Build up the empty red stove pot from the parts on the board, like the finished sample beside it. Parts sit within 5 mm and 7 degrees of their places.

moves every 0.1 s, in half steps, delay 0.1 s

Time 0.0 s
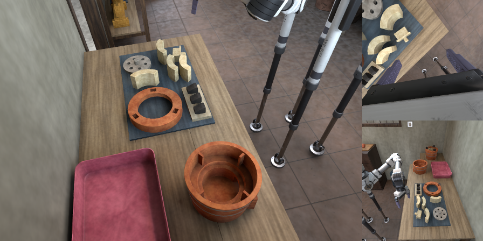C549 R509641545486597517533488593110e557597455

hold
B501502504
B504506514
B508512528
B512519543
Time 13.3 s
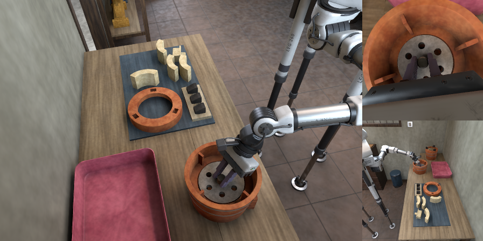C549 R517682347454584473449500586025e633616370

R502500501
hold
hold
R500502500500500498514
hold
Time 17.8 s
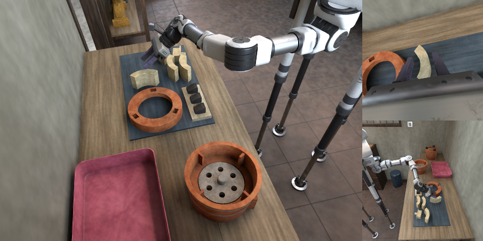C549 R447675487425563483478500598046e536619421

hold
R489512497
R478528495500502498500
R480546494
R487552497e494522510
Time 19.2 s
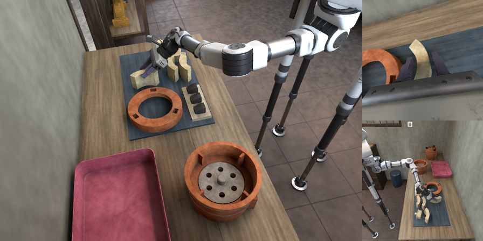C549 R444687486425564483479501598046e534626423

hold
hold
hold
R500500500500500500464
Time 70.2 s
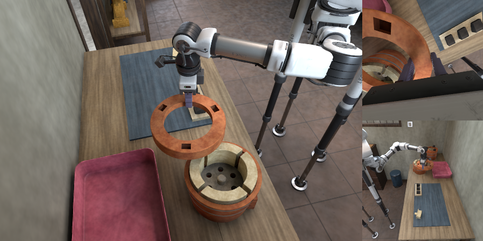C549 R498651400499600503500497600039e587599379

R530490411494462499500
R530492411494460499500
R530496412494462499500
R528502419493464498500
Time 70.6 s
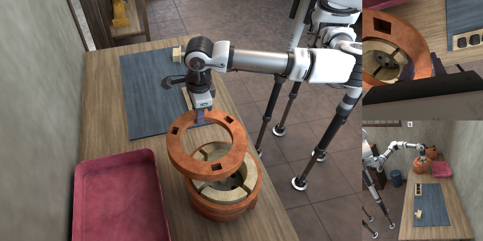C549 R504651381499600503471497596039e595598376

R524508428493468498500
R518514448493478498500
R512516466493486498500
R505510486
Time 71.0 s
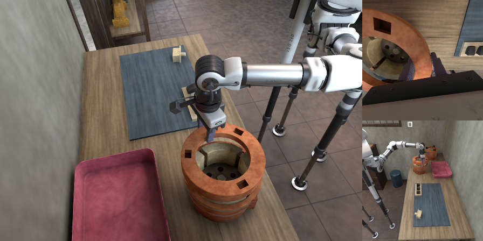C549 R508655370498600503455497589039e599600375

hold
hold
R502492500493500496500
R502492500491500496500
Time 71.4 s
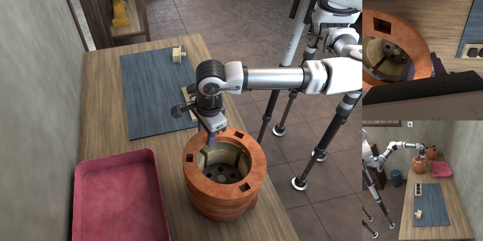C549 R508655370499600502454497589039e599600375

hold
hold
R502492500493500496500
hold
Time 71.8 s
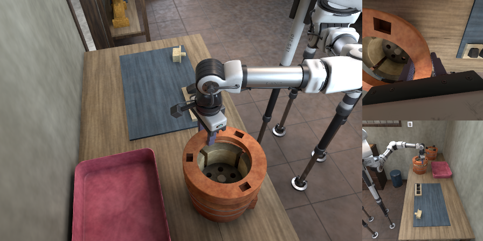C549 R508655370499600501454499589039e599600375

R502500500
R503512497491500496500
R503522497490500494500
R501524498
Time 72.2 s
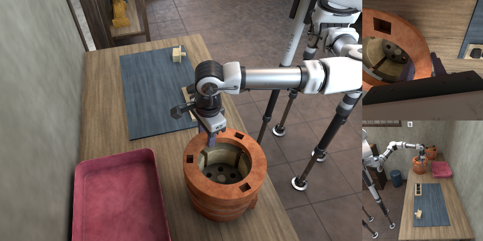C549 R509659369501600499454501589039e599601375

R500520500
R500516500
R500508502
R502504501496500499500
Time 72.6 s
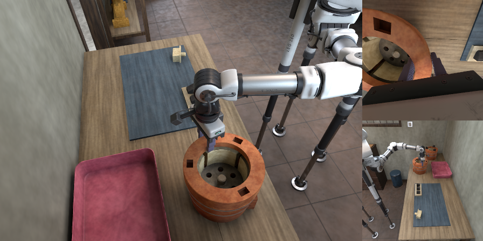C549 R509664369501600499454502589039e598603374

R502504500502500501515
hold
hold
hold
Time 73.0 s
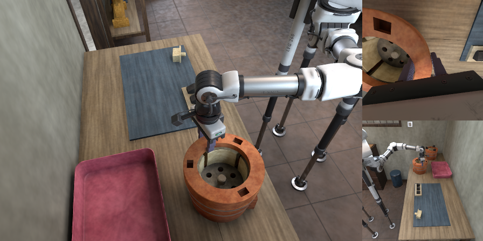C549 R509664370500600500454500589046e599604374

hold
hold
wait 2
R500482502
R500464502500502500500
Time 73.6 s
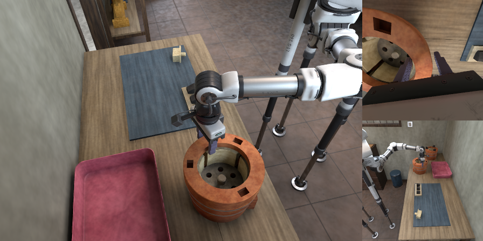C549 R509663369500600500454500589054e599603374

R498448509499506502500
R497446521498514507507
R495460540495528514500
R493482557494540518500
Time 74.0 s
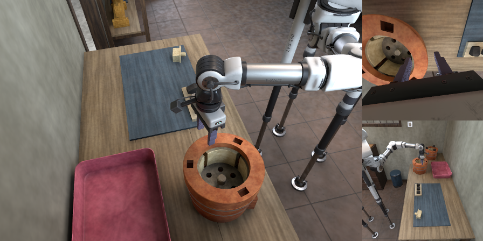C549 R508653374495600498464500593055e601599375

R491502572495550522500
R490516579495554524500
R491524582498556525500
R489526583502556526500
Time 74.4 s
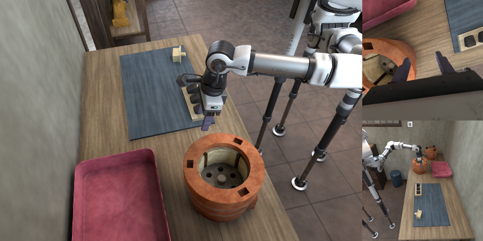C549 R506656390478598499501501600061e607602373

R490530585504554526500
R492532586506554525500
R492534586510556524500
R494536586512556524500
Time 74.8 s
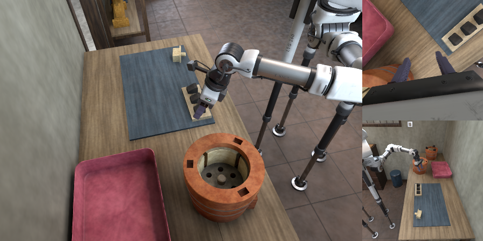C549 R504662407464592515539501592061e611615370

R494536588513554521500
R497536589515554521500
R497538591519556518500
R499540591520556516500
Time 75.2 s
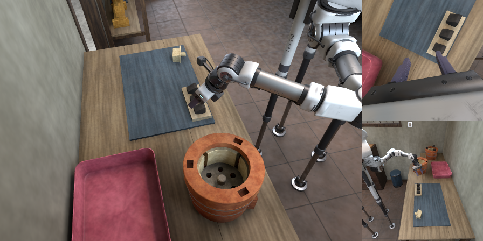C549 R503670426461583540572500570061e609631369

R501540588520556516500
R503540588522554513500
R503540580521550509500
R504540567518542508500
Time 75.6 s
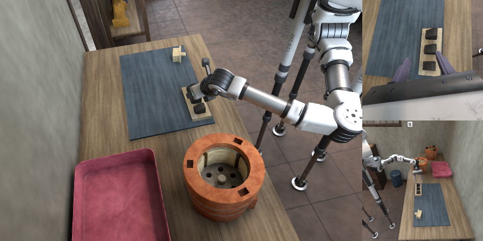C549 R503678444474572564593500538061e601648372

R503534549514530505500
R503528530509520502500
R501516514
hold
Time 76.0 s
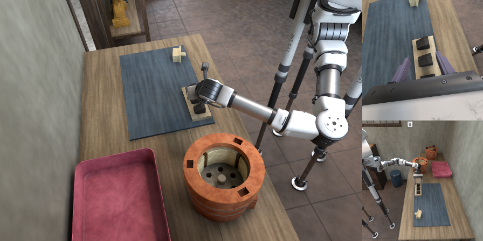C549 R504684451483567573597500522061e597656375

R500500500500500500500
hold
hold
R497514511
R494530520500502500500
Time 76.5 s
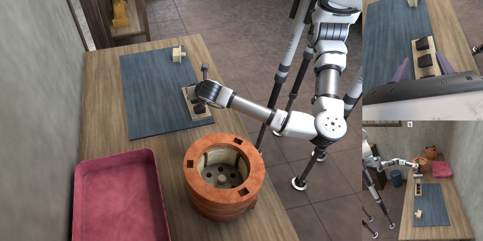C549 R504684452483566573597500522061e597656376

R494548520
R497554511
R499550504
R500536500
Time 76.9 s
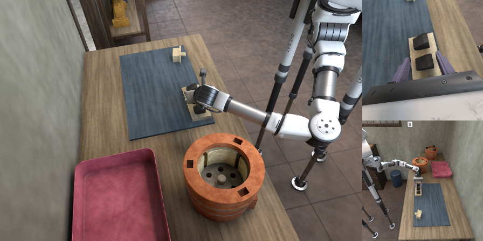C549 R503694454484566573598500521061e596661378

R500520500
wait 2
R500500500500500500460
R500500500500500500460
R500500500500500500460
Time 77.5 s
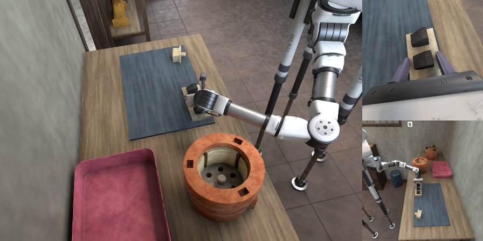C549 R503697454484566573598500521061e596663378

hold
hold
R500500500500500500460
R500500500500500500490
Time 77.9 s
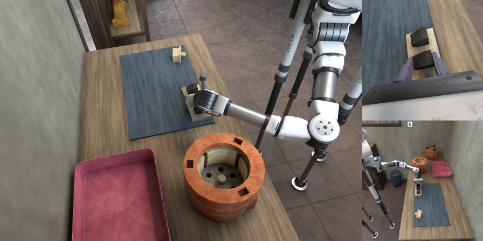C549 R503697454484566573598500521044e596663378

R500500500500500500490
R500500500500500500490
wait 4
R500486500
R500470500
R500454500
R499444496500496500500
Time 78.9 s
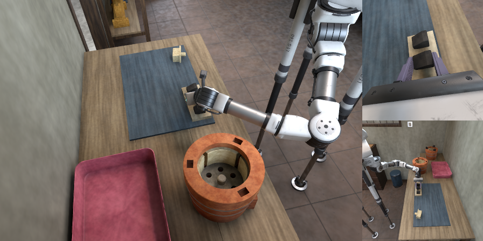C549 R503692454484566573598500521044e595660377

R495428481500484500500
R491416463500470500500
R488418443500456500500
R487428429502444501500e565462478
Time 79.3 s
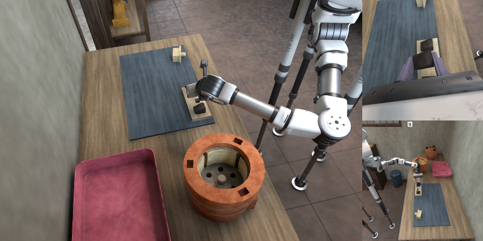C549 R501676448470567568592500540044e601651373

R485442421502438501500e570464481
R485452419500436500500e562460485
R486460417500436500500e557454488
R488466416500436500500e555448489
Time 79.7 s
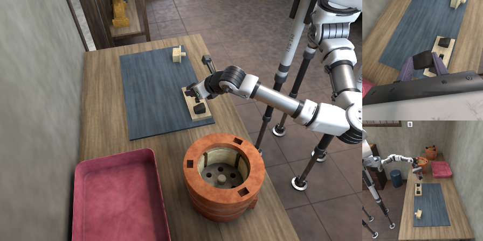C549 R498666431443567549565500576044e614643370

R488472416500436500500e545450491
R488472416500436500500
R490474416502436501500
R492474416502436501500
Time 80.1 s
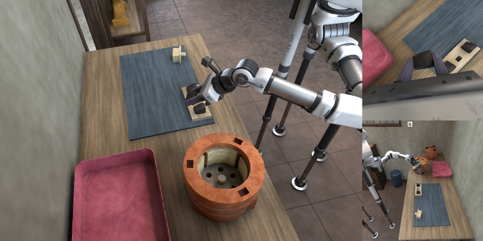C549 R496660414428566519525500597044e622633369

R494476415500436500500
R496476415500436500500
R496476415500436500500
R498476414502436500500
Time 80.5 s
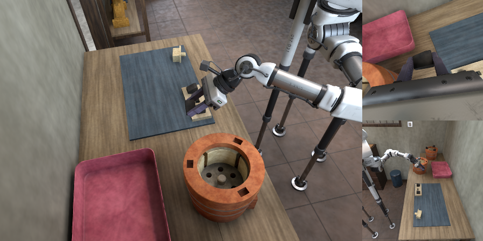C549 R495655396426566486481500598044e621629368

R498478416502436500500
R501478418500436500500
R501478418500436500500
R503478417500436498500
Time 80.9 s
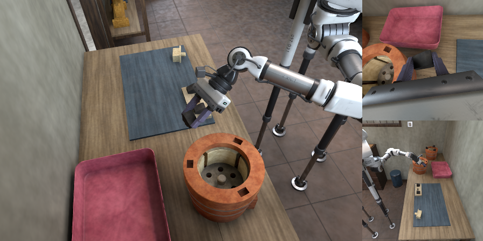C549 R495651379440566455440499580044e613623369

R503480419500436498500
R506482422500436500500
R506486422500436500500
R506490424500436500500
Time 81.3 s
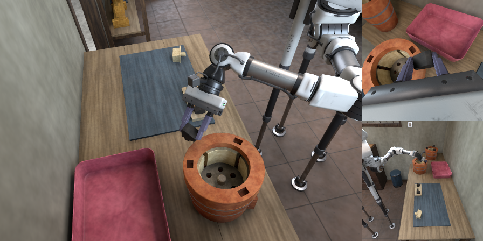C549 R497647362466566433411499545044e601618370

R506496431501442498500
R506502441501450498500e448478517
R504510458500464500500e464470515
R502516475498476500500e478484510
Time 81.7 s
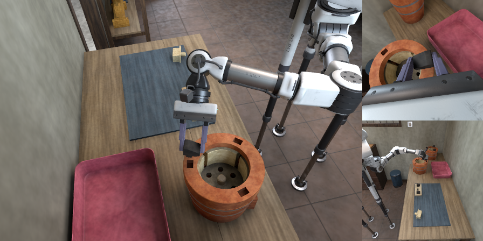C549 R498647350492567426401500511044e590614374

R501514487500488500500e489496505
Re496502501
hold
hold
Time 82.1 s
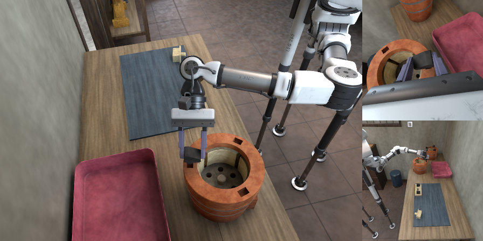C549 R498648348496567426400499505044e589614374

R500512500500502498500
R500524500
R500530500500500498500
R500528500
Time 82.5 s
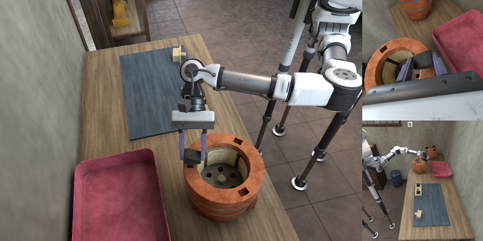C549 R498652348496567426400501506044e589615374

R500526500
R502520500
R502512500
R500504500
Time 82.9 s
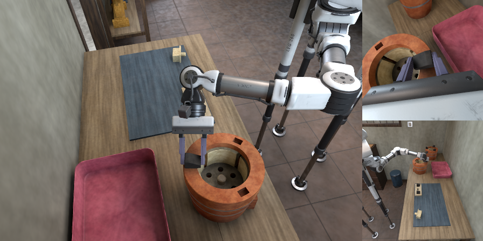C549 R498656348496567425400501506044e589617374

hold
hold
R500502500500500500515
hold
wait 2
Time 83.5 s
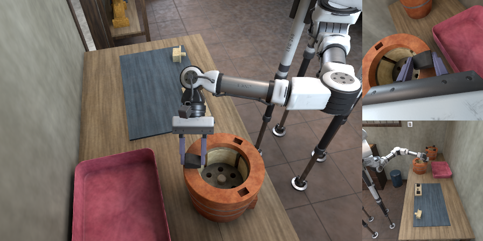C549 R498656348496566425400501506054e588617374

hold
hold
R500490500
R500470500
R501450504
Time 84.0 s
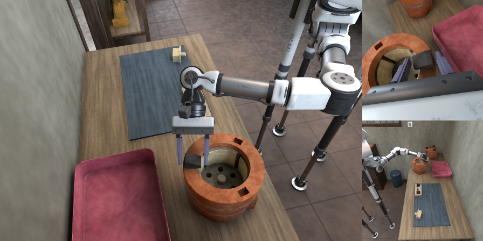C549 R498655348496566425400501506059e589616374

R501436514502500500500e498446511
R503444536504496499500e493442514
R506466568508494500500e488444517
R508498593510492500500e481462517
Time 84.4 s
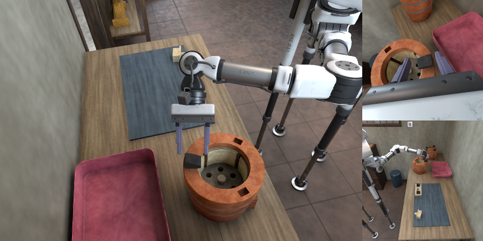C549 R498644353498568427400501504059e587606376

R511522606512490499500e476466520
R512540610512490499500e472478519
R512548610515490501500e468484520
R512552608515490501500e462490522
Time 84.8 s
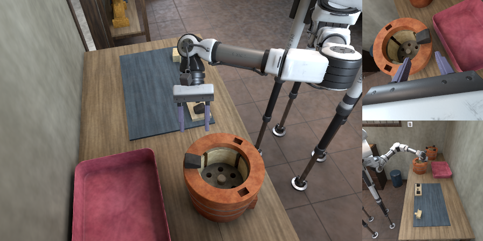C549 R501649375502574432400501498059e582601380

R510554609513490501500e458502521
R512556608513490501500e457496525
R511558606513490501500e456506523
R511556606513490501500e454514523
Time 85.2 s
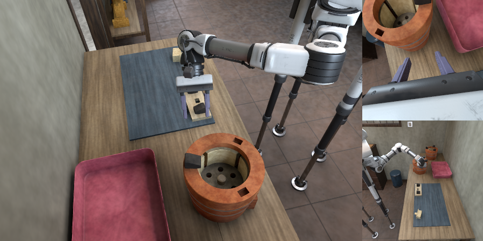C549 R503660397506579439400500490059e573600385

R509558607515492501500e452506530
R509556607513490501500e450506533
R511556606513490501500
R510556602513492501500
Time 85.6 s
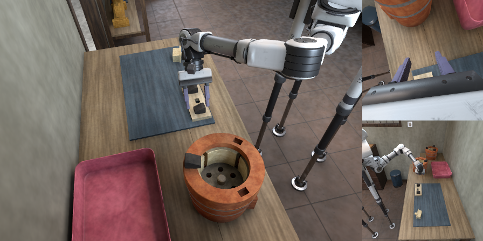C549 R505672419509584447401500484059e563603391

R509554590511492503500e457508535
R508544574509494502500e465494535
R504532552507496502500e475504525
R503524530
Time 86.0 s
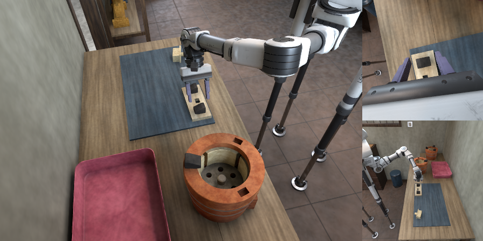C549 R507682436510587453402500479059e555605397

R500512510502498500500
R500502502
hold
hold
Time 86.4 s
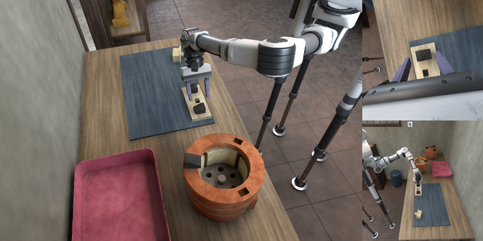C549 R507684439511588454403500478059e554606398

R502516489
R502532481500502500500
R502550481
R502558489
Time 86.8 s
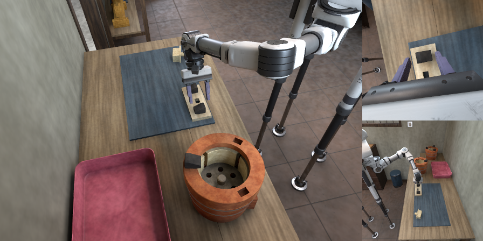C549 R507688436510588454402500478059e555609396

R501552498
R500536500
R498518500
R500506500
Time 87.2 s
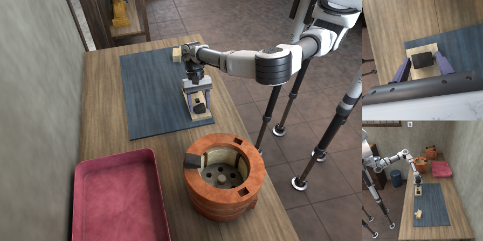C549 R507698436510588454402500478059e553614397

hold
R500500500500500500460
R500500500500500500460
R500500500500500500460
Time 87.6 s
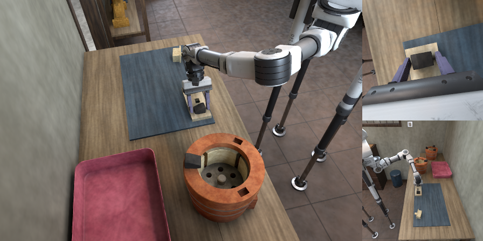C549 R507698436510588454402500478054e553614397

R500500500500500500460
R500500500500500500490
R500500500500500500490
R500500500500500500490
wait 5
R500486500
R500470500
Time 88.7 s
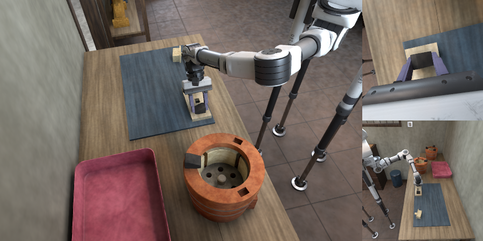C549 R507697436510588454402500478044e553613397

R500454500
R500444500
R500424500
R500406500
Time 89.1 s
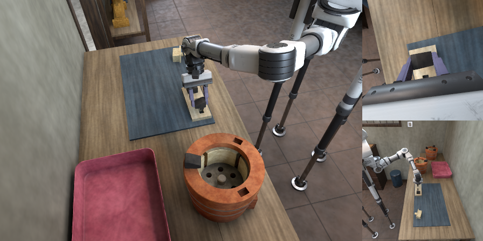C549 R507686436510588454402500479044e556607396

R502392500
R501390494500502500500
R505394476500508500500
R507404453500516500500
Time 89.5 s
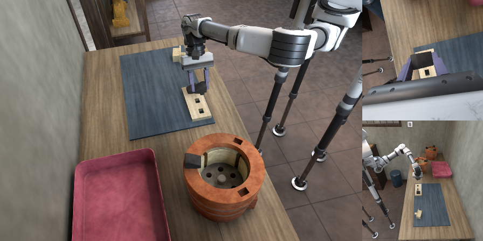C549 R508664434509588454402500481044e562594395

R513424427500524500500e576468457
R517446407500530500500
R518466395500536500500
R519478391498538500500
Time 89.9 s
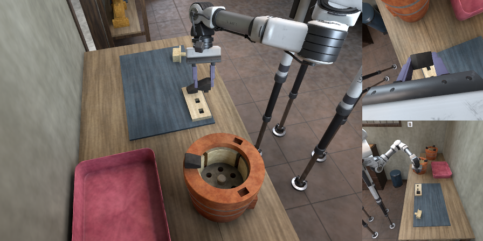C549 R511651416499589454400500501044e580589386

R519486391498538500500
R518492389498538500500e606522454
R520494388500538500500e601556451
R521496390500538500500e601562457
